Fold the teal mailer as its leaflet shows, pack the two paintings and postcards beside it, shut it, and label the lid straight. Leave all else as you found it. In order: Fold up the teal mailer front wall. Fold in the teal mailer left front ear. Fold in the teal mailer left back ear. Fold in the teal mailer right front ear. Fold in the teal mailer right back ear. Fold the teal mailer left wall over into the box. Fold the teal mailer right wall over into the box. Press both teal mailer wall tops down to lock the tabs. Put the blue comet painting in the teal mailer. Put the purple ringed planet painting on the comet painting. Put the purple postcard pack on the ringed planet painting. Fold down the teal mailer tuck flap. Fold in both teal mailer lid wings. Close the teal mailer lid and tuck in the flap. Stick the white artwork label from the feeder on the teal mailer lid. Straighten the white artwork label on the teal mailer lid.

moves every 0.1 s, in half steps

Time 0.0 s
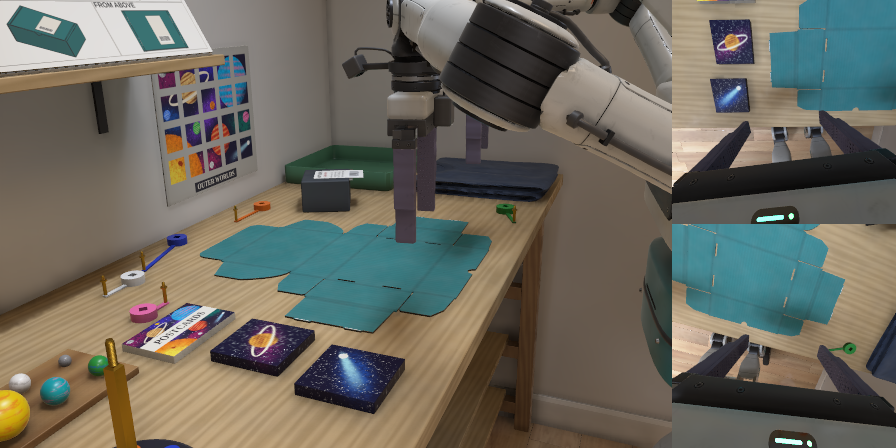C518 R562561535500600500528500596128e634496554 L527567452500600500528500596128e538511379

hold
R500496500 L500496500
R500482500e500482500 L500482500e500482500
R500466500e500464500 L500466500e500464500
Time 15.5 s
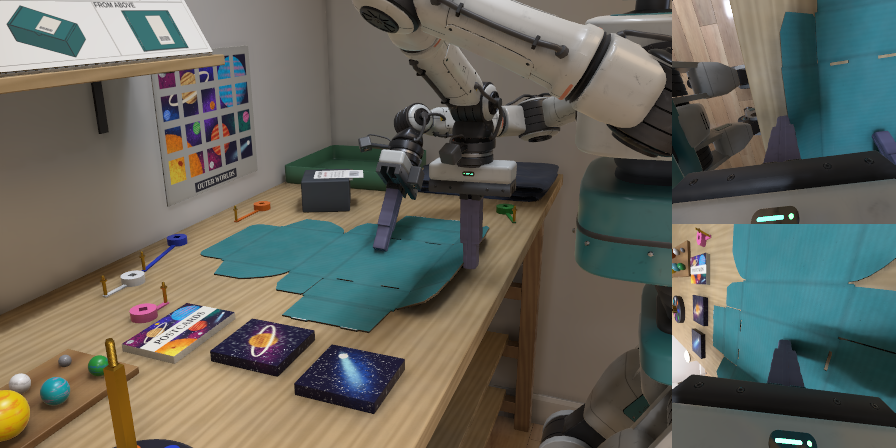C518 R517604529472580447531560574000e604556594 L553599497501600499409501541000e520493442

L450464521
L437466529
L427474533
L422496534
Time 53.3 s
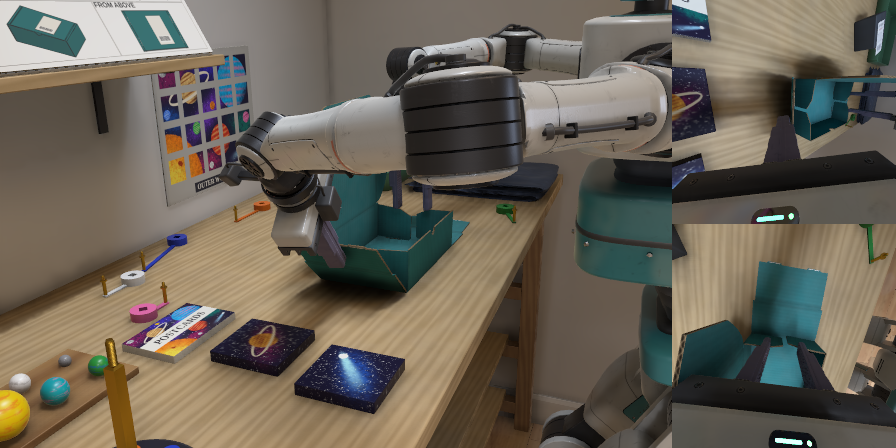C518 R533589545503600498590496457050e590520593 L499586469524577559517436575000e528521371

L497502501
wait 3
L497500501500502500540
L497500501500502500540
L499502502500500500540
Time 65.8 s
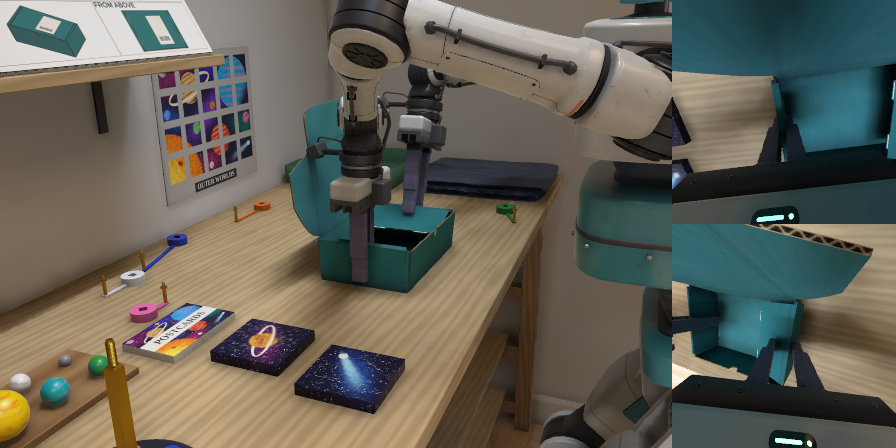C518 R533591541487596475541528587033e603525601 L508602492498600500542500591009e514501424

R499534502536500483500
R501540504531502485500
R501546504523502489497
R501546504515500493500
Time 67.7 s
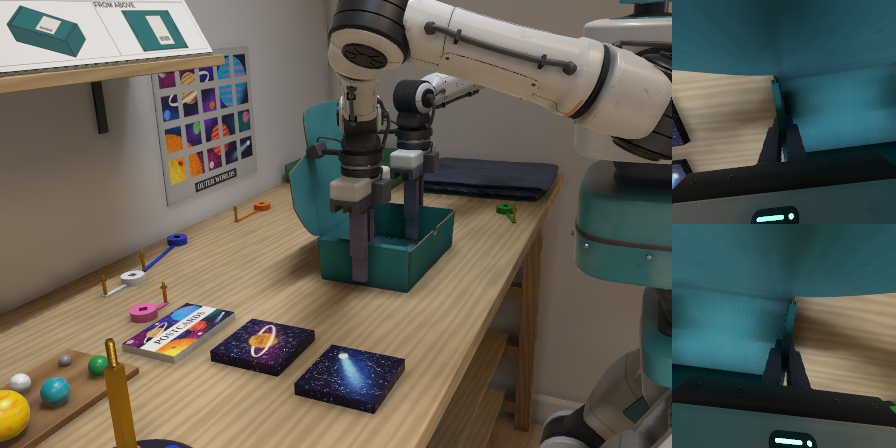C518 R534603544500600499543501590009e590525593 L508602492499600501542500591009e514501424

hold
hold
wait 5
R500498500
R501496498
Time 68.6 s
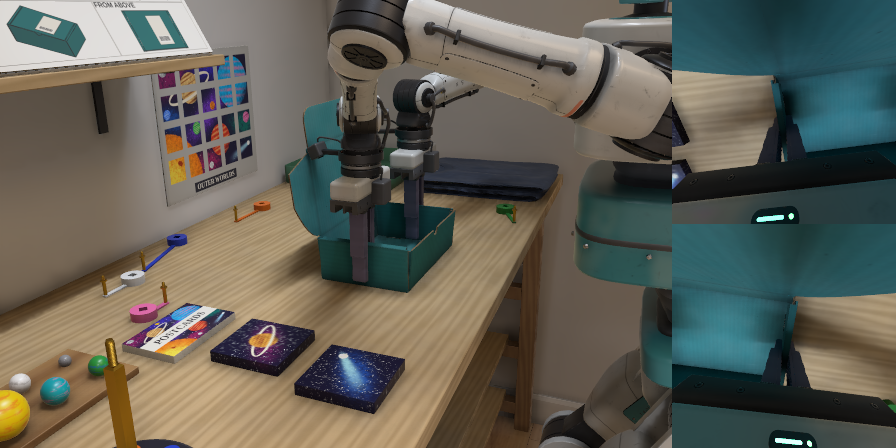C518 R534603544500600500543500590009e589525593 L509602492499600501543500590009e514501424

hold
hold
R498500499
L500500500500500500500
hold
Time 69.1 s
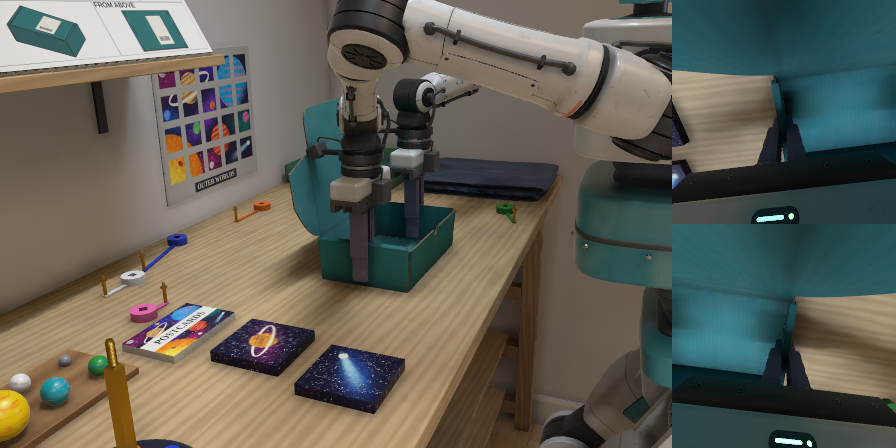C518 R534602544500600501543499590009e589525593 L509602492499600501543499590009e514501424

hold
hold
R498498499499500502510 L500500500500500500510
R498500499499500502509 L500500500500500500508
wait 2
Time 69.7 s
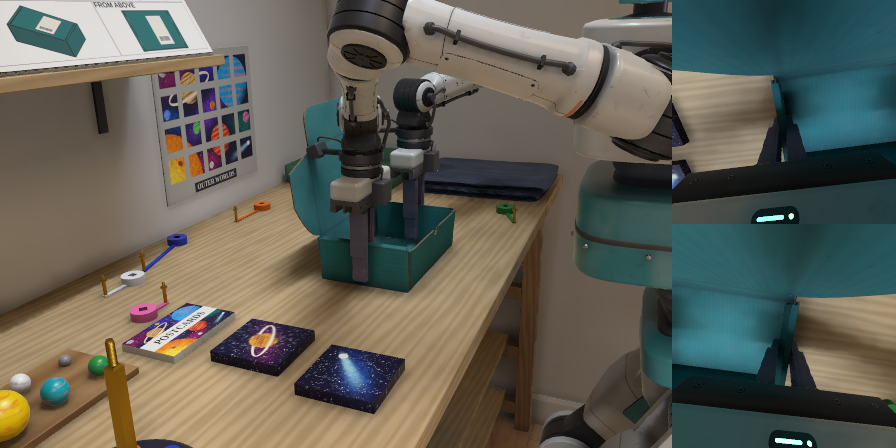C518 R534602543499600501543500590019e589524593 L509602492499600501543499590016e514501424

R502500501
R502500501500500500497
hold
hold
R500500500
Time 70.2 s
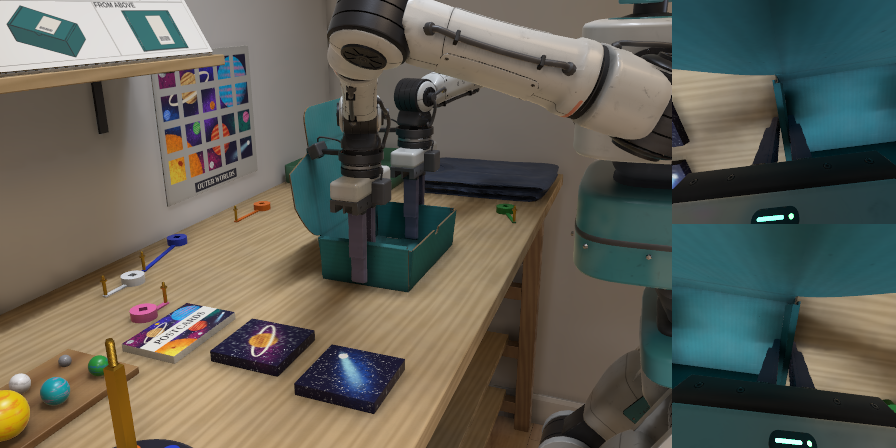C518 R534602544499600500543500590016e590525593 L509602492499600501543499590017e514501424

R500476500 L503478499499500497500
R500444500 L504444499
R502422501 L504422499498500499500
R503418503 L503418499
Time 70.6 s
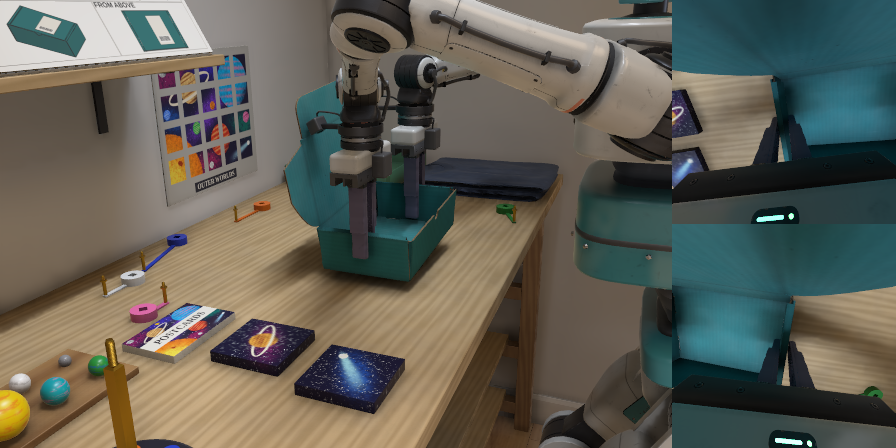C518 R534589544499600501543500590016e590520593 L509590492500600500543500590017e515497422

R504442508 L496444492
R506478513 L493480485e505488485
R505514515 L493516483e501500492
R504538514 L493540485
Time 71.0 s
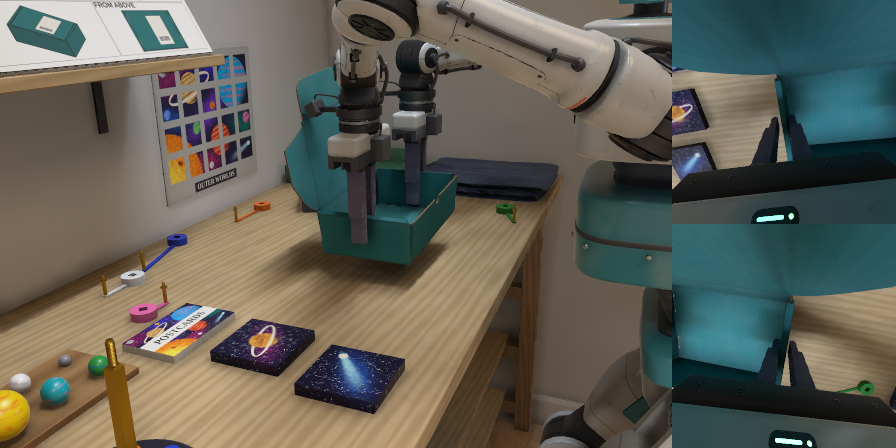C518 R535587544499600500542501591017e592517594 L509586491501600502543498590019e516494419

R504536514501502498500 L493540485
hold
R504492512 L493498485
R504474512 L493480485
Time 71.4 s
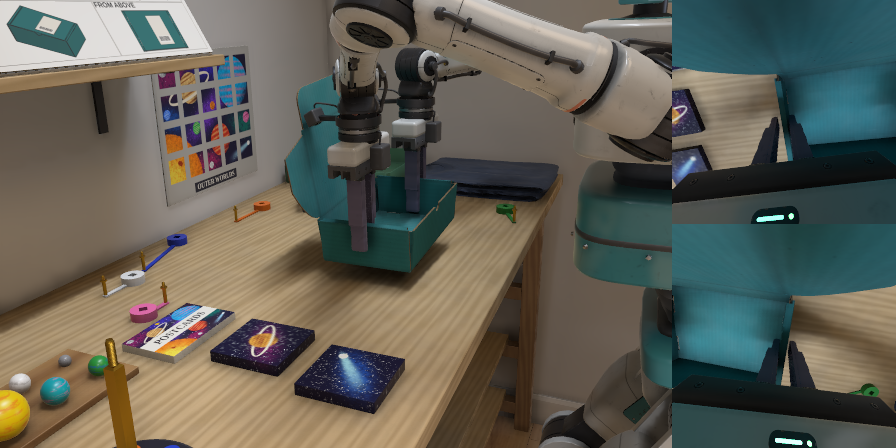C518 R535588544499600500543501590017e592519594 L509588491501600503543497590019e516496419

R504476512 L493482485
R504490512 L493496485
hold
hold
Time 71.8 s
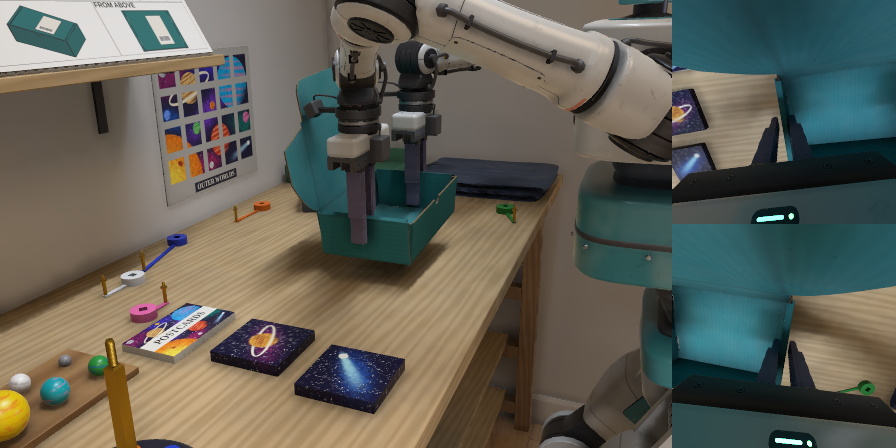C518 R535586544499600500543501590017e592518594 L509585491501600503543497590019e516495418

R504518512 L493518485
R504538512 L493528485
R505548515 L494536487
R504548514e503512503 L494538487
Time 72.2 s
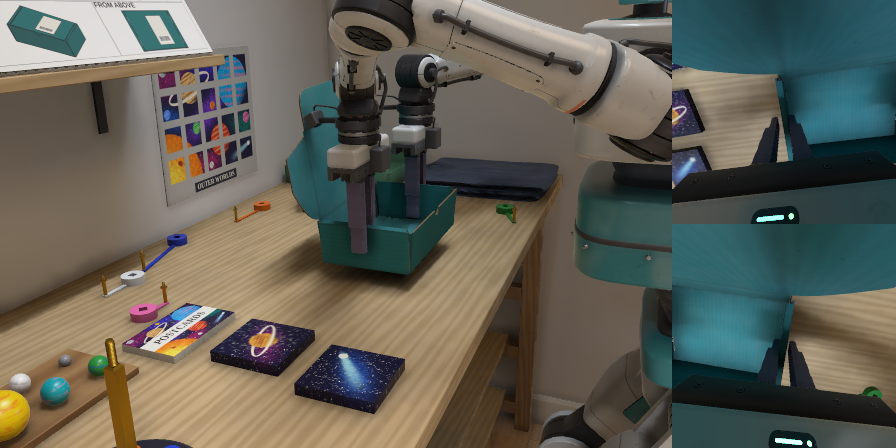C518 R535592545499600499543501590017e592521594 L509589491501600502543497590019e515496419

R504544512e503512503 L494536487
R503538510 L494534487
R503534510 L494530487
R505528510 L494526487
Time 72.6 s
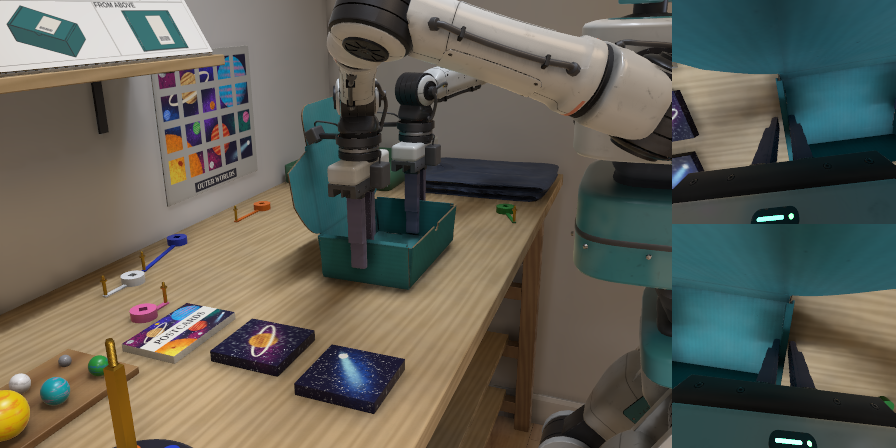C518 R534600545499600499543501590017e591524594 L509596491501600502543498590018e514499421

R504522512 L496522488
R504518512 L496522488
R505518510 L494526487
R503516510 L495526485
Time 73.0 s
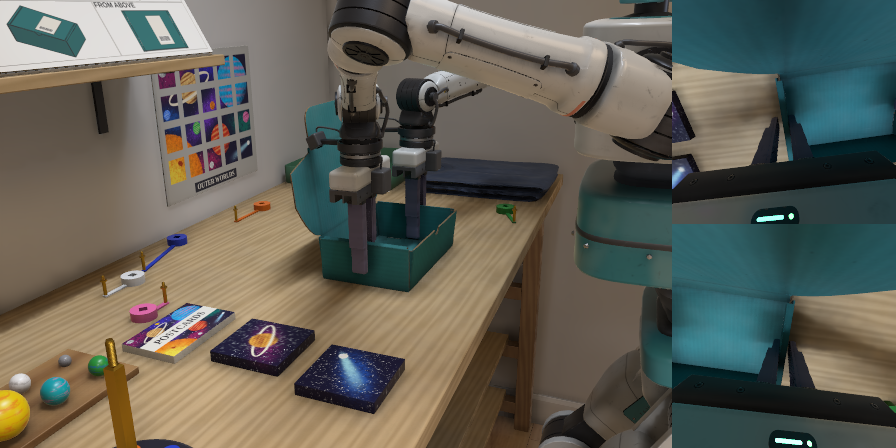C518 R535602545499600499543502590016e592525594 L509598491501600501543498590019e514500422

hold
L495516485
hold
hold
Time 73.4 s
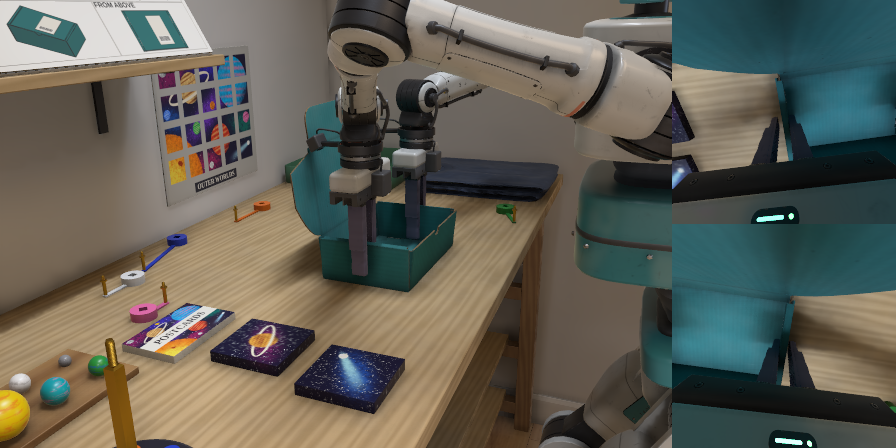C518 R535603545499600499543501590016e591525594 L509599491500600501543499590019e514501422

R501508504503502499508 L496512492497500501506
R500506500 L498510499e500498511
R499502497 L501506504e502496513
R498498495 L504500508
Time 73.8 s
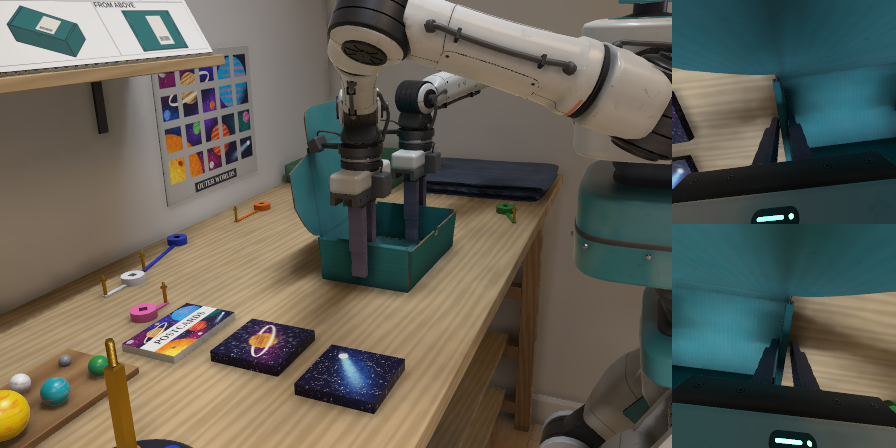C518 R534603544499600500544500590024e591525594 L509600492500600500543500590025e514500424

R498496495 L502496505
R499496497
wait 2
L502500501
hold
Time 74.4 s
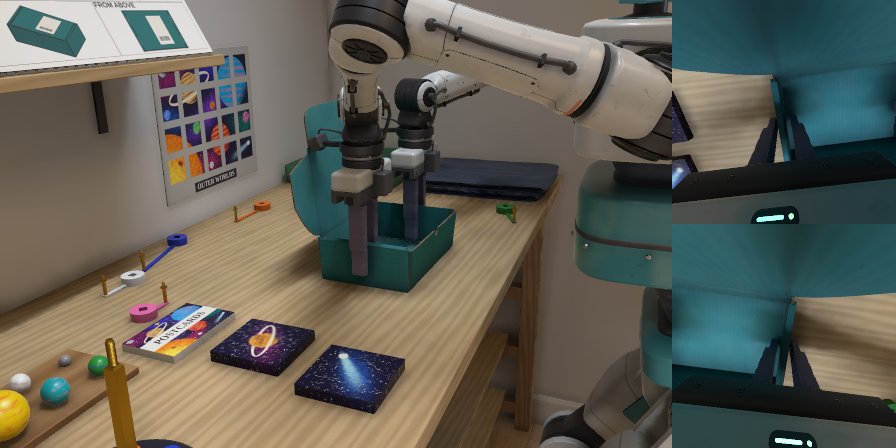C518 R534602544499600500544500590024e590525593 L509599492500600500543500590025e514500424

hold
hold
hold
L500498500
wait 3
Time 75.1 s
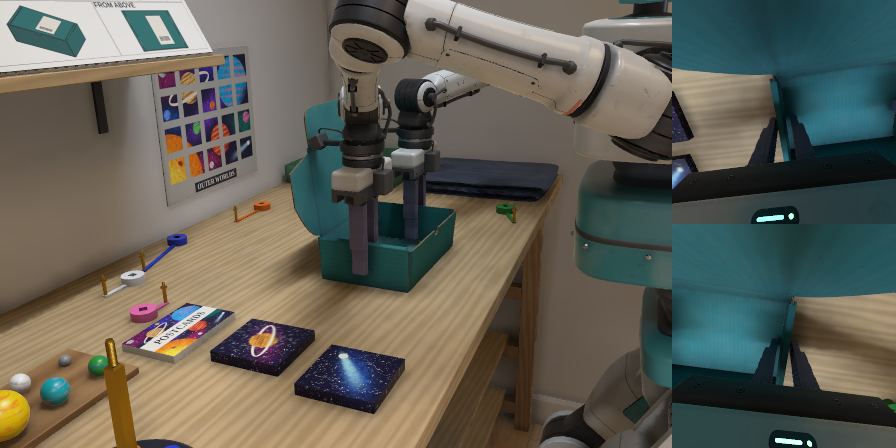C518 R534602544499600500544500590024e590525593 L510599492500600500543500590025e514500424

R501470498 L501478498
R499438496 L499456496500502500500
R501422496 L499440496
R500426500 L499440497
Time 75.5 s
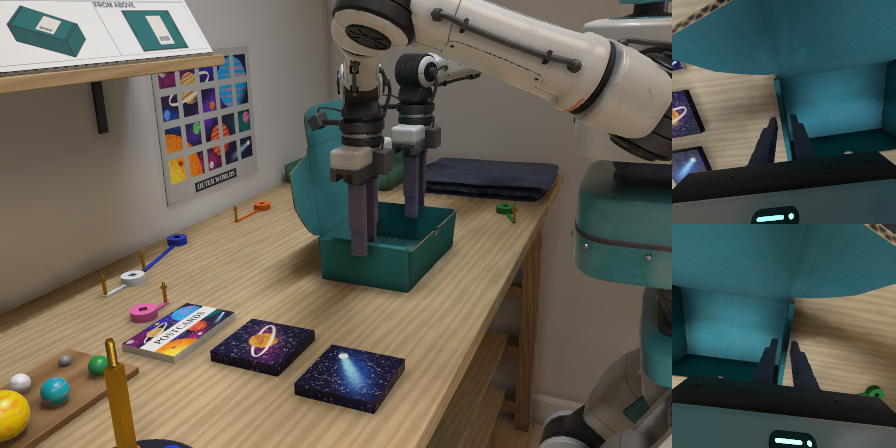C518 R534591543499600500544500590024e591520593 L509591492500600500544500590025e515496422

R501446504 L497454497
R502472507 L496476492
R506496513 L494494487
R509510518 L493508485e501498490
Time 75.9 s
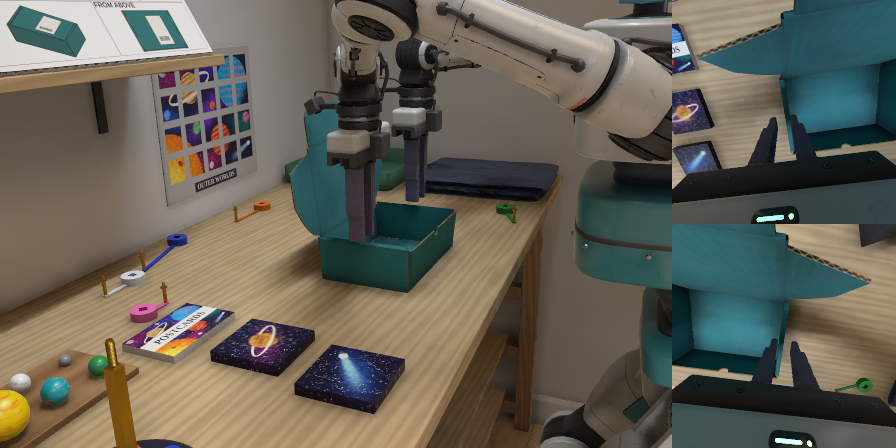C518 R535584545499600500544500590024e592517594 L508584490500600500544500590025e516494419

R506528513 L494528487
R503538503 L498538495
R500528500 L501528498
R502524501 L499524497
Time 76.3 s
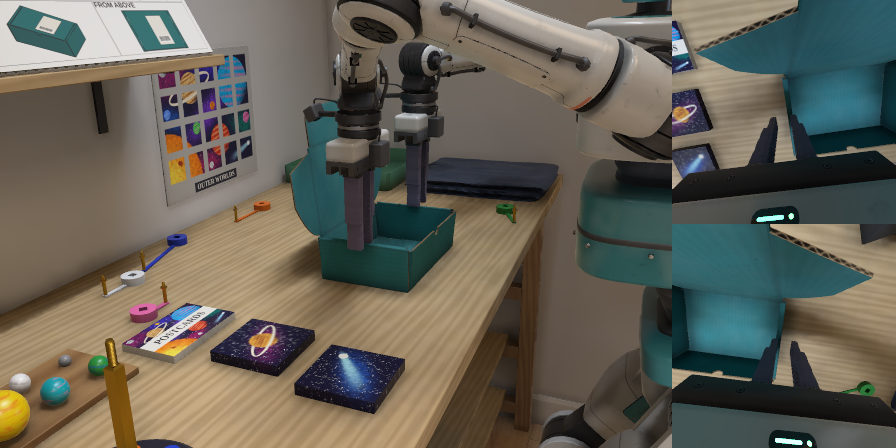C518 R535587546498600499544501590024e594519595 L508587489499600502544499590025e516495418

R502508501 L499510497
R502494501 L499494497496500499500
R502490501 L501492498
hold
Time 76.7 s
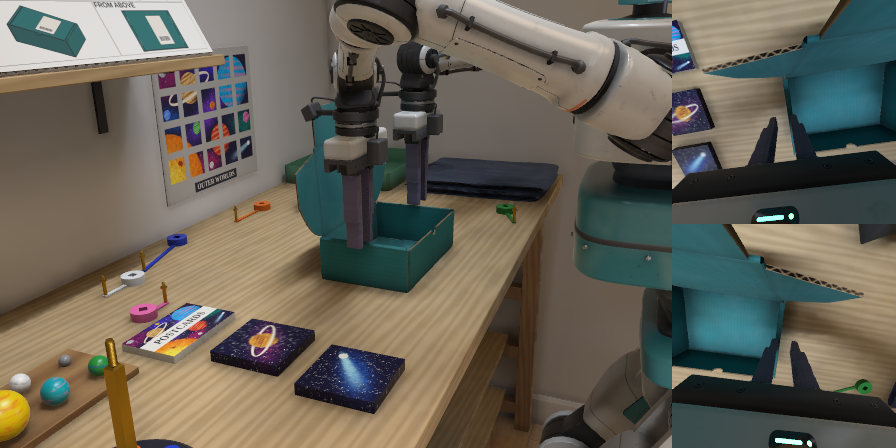C518 R536586546499600500544500590024e593518595 L508586488500600500544500590025e516495417

hold
hold
R510474527500508500516e521484512 L486480485500500500540
R522448552500520500500e541472521 L480464465500494500540
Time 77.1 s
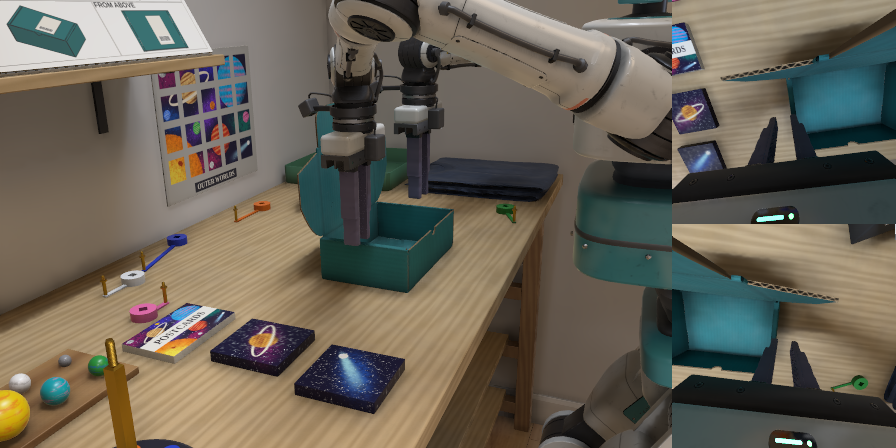C518 R537582551499600500548500588024e595517596 L506583486500600500543500590025e516494416

R534440561500538500500 L498470440501470504540
R539444558500556500500 L521490416500446506540e527474425
R532450554500564500500 L529496406500436506540e528486415
R524458547501564498500 L529496406500434506540e527506412
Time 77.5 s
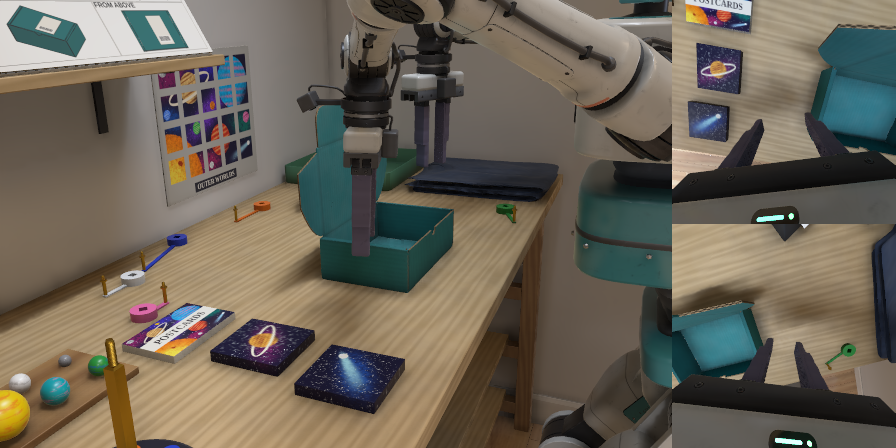C518 R545570563499600500579501561040e608512602 L510580468495600500505501600088e521490400

R512466543501564498500 L527498406498434506540e526524409
R506470538500564500500 L523500404498434506521e528538410
R500474536500566500500 L513504405498434506500e530550411
R495476532500566500500 L503508403497434503500e532562416
